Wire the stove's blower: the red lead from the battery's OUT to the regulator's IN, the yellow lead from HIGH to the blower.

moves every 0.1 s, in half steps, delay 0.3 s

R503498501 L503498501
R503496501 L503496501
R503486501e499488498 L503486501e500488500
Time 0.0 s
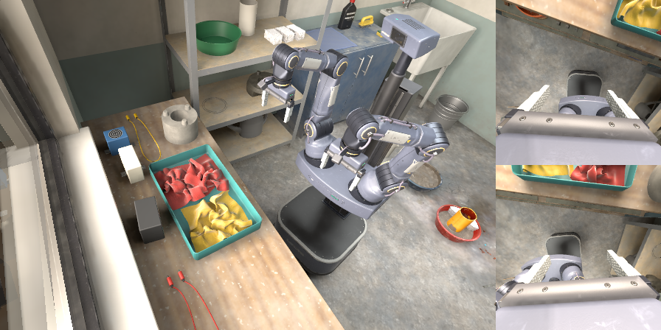C548 R539684483500600500433500574110e596653528 L588690411500600500433500574110e659658430

R501474502e500472500 L501472502e500472500
R501460502e500460500 L501460502e500460500
R503450501e498456496 L501450502e496456500
R503444501e499456494 L502446499e494458501
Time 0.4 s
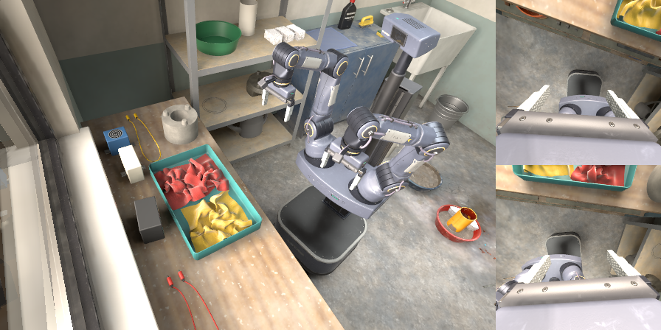C548 R539682482500600500433500574110e596652528 L588688411500600500433500574110e658657430

R503450501e500456496 L503450501e496458500
R501456502e499458498 L503456501e499458498
R501458502e500456500 L501456502e500458500
R501454502e500456500 L501456502e500456500
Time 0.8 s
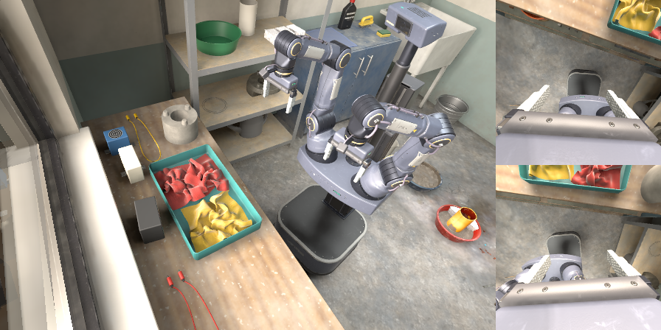C548 R539672483500600500433500574110e596644528 L588678410500600500433500574110e658649430

R503454501e502456499 L501456502e500456500
R503456501e500456500 L503456501e500456500
R503454501e499456498 L503454501e500456500
R503456501e500456500 L503456501e500456500
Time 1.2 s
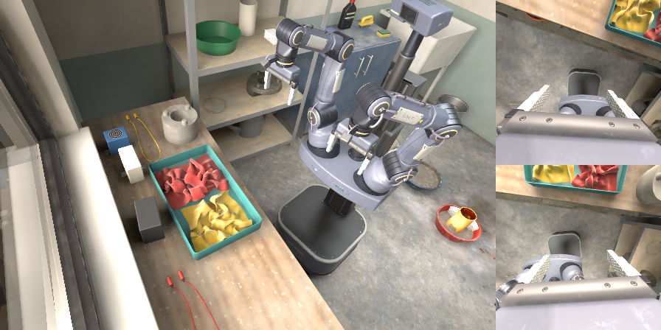C548 R539663483500600500433500574110e596635528 L587669411500600500433500574110e658640430

R503454501e501456497 L503452501e500456500
R503456501e501458497 L503454501e500458500
R501456502e499458498 L501456502e500458500
R501462502e501456502 L501462502e502456499
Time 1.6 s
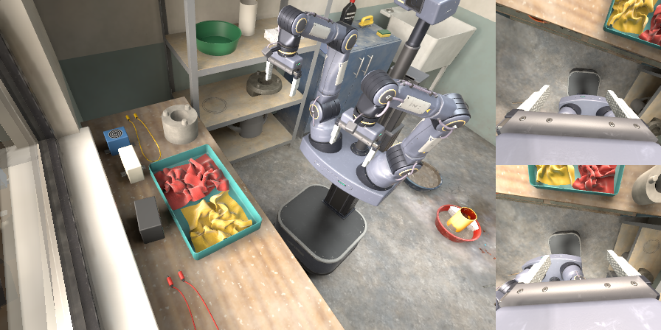C548 R539654482500600500433500574110e596625528 L588660411500600500433500574110e658631430

R502472504e501458508 L501472502e506458499
R503482501e502472505 L503484501e504472500
L503494501e502492499
R503498501
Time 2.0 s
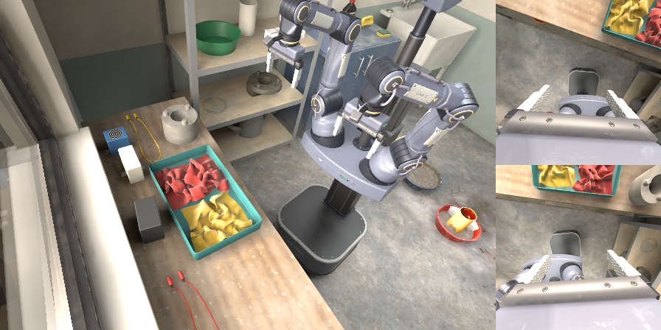C548 R539645482500600500433500574110e596617528 L587651411500600500433500574110e658622430

hold
hold
hold
B503501500
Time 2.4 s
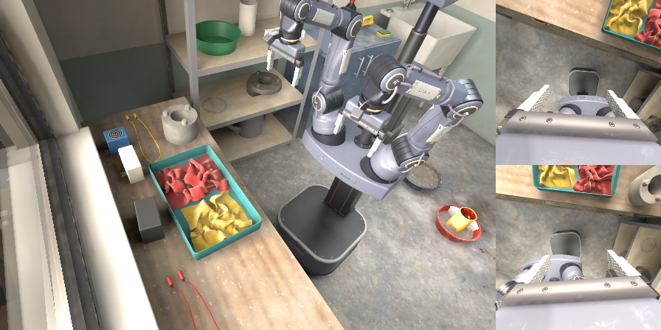C548 R539644482500600500433500574110e596613528 L587650410500600500433500574110e659618430

B511504501
B522508502
B534511503
B545515504
B552518504
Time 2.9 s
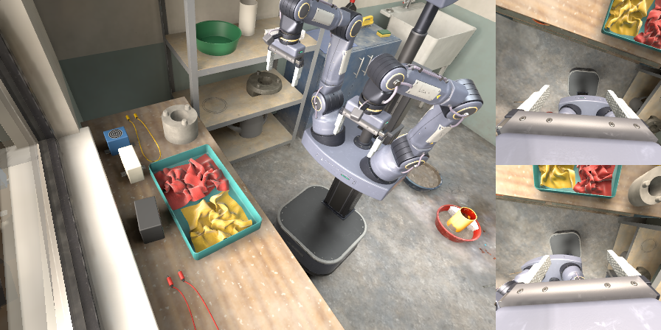C548 R538644482500600499433500574110e595613527 L587650410500600500433500574110e658618428

B559520505
B563521505
B564522506
B564522505
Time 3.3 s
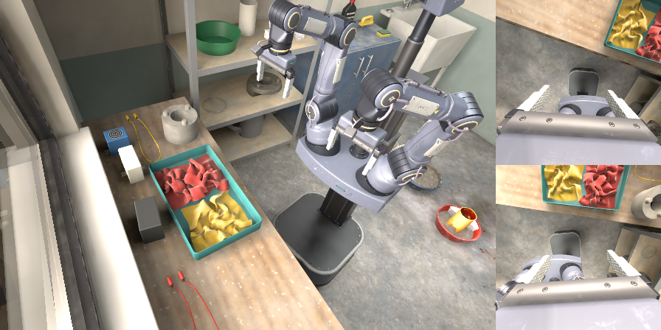C548 R528644461500600500432500573110e586613511 L578650390500600500432500573110e650618412

B562521505
B559520505
B551518505
B542514504
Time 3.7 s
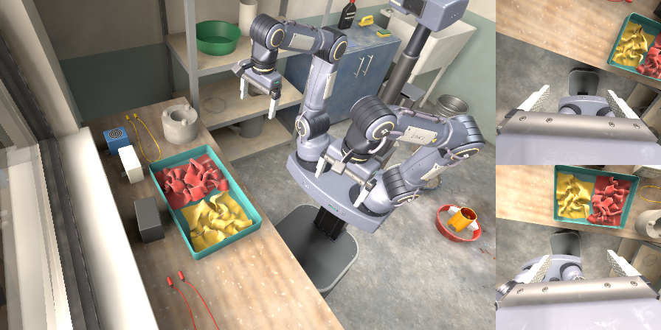C548 R515644435500600500431500572110e573613485 L566650364500600500431500572110e638618388

B533511503
B522507501
B511504500
hold
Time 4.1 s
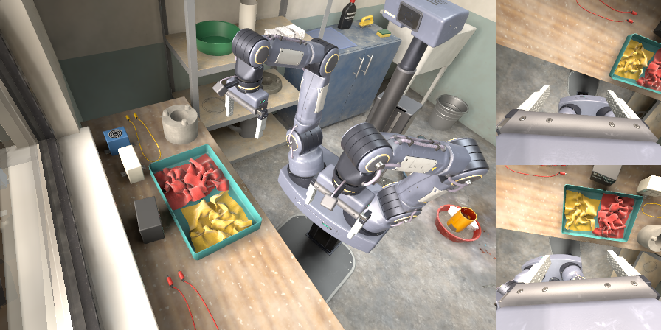C548 R506644414500600500430500571110e562613464 L557650344500600500430500571110e629618368

hold
hold
hold
hold
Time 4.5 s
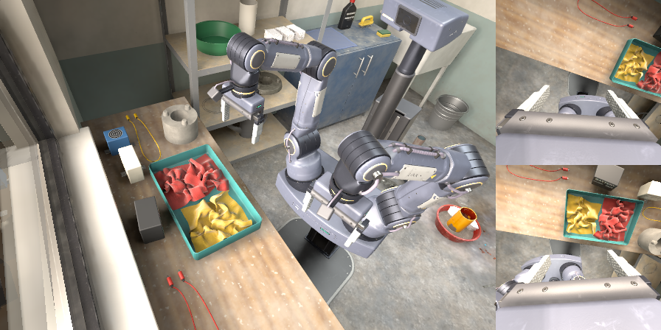C548 R504644410500600500430500571110e559613459 L556650341500600500430500571110e626618362

hold
hold
R497506503500504500460
R490514507500508500460
